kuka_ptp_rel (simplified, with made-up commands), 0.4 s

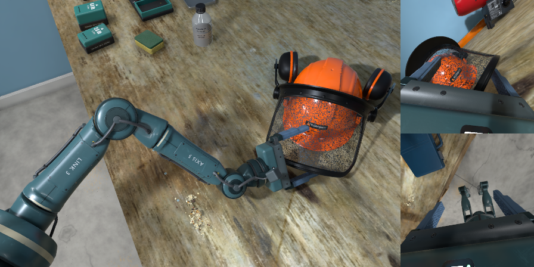R joints 150 -8 -127 47 -20 107 -135, 416 23 312, 0 0 -100, 0 -100 0, 110. L joints -41 122 1 88 -2 -54 -95, 565 658 84, 73 68 -1, 39 -42 -82, 110. Torso joints 258. Camera 556 93 827, -27 57 -78, 93 35 -8

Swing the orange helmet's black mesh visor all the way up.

R: PTP_REL {A1 -0.03, A2 -0.02, A3 -0.01, A4 -0.05, A5 -0.01, A6 0.02, A7 -0.02}
L: PTP_REL {A1 -0.47, A2 0.19, A3 0.22, A4 -0.57, A5 0.06, A6 0.29, A7 0.22}
